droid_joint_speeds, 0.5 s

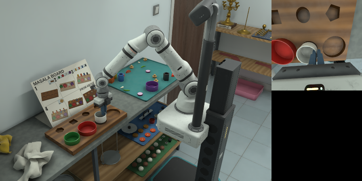R joints -48 31 104 0 44 47, 409 393 75, 0 0 -100, 2 -100 0, 4. Torso joints 494. Base. Camera -558 1334 1043, 52 -68 -52, -79 -61 1

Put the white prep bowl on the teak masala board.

[0.00, 0.03, 0.01, 0.00, -0.04, 0.00, 1.00, 0.000, 0.000, 0.000, 0.000]
